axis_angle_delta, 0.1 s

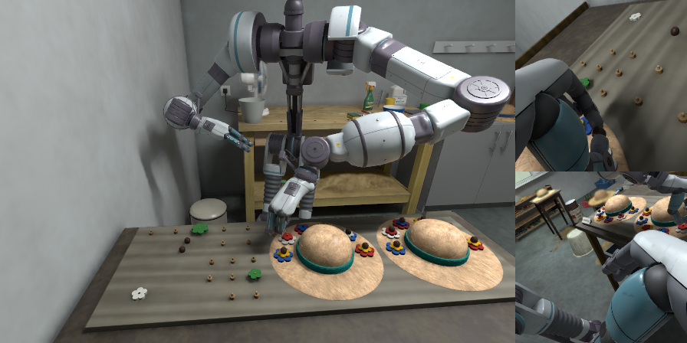R 222 -175 202, -69 37 -62, 51 86 -4, 119, tips 21 -14 152, 30 130 154, 6 130 155. L 566 91 56, 1 -14 -99, -98 21 -4, 3, tips 24 -41 133, 27 -72 136, 9 -55 79. Base. Camera 1189 247 541, -86 -30 -41, -32 95 -1

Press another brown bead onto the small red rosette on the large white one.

right position: 0.0 0.0 0.0; rotation: -0.54 0.39 0.74 0.1; thumb: 0.0 0.0 0.0
left position: -1.8 3.5 -0.7; rotation: 0.00 0.00 -1.00 0.5; gripper: 0.0; thumb: 0.1 -1.1 -0.5; index: 0.2 1.2 -0.7; middle: 0.0 0.0 0.0
base: 0.0 0.0 0.0
